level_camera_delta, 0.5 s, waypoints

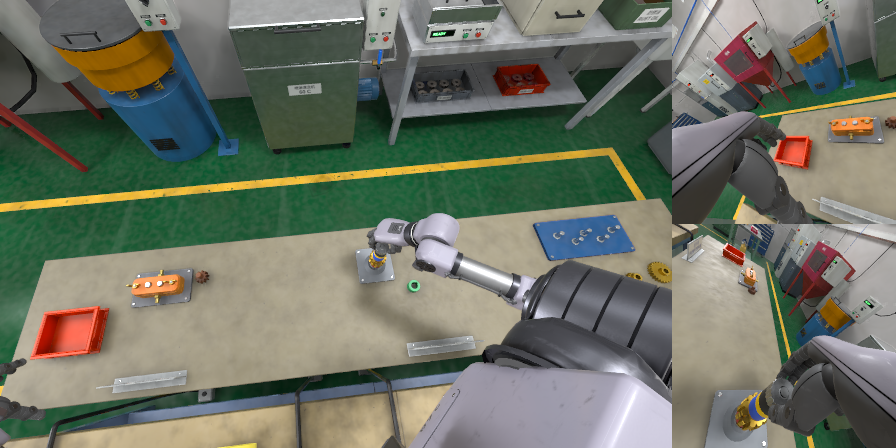R 140 797 282, -1 100 -1, -90 0 43, 31, tips 14 24 124, 22 70 126, 5 70 125, -12 42 57, -27 39 52. L -606 630 -70, 0 100 0, 72 0 -69, 96, tips 15 12 123, 26 -105 124, 5 -106 125, -16 -106 122, -40 -102 103. Base. Camera 990, 0 91 41, 100 0 0

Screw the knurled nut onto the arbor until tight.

R502499501500620499485t505539484i498476492m500480492r500500500l500500500 L501500501 B500500500
